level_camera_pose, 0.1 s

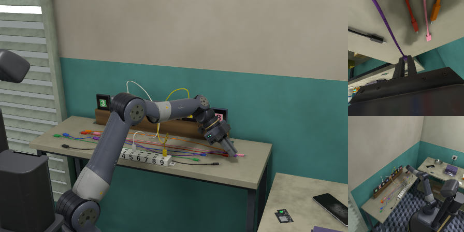R 209 737 1405, 58 75 -33, 54 -5 84, 10. Base. Camera 1639, -1 38 92, 100 2 0
R552684601558575467554495584010 B500500500

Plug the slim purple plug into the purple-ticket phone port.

R547676604553580472561487579000
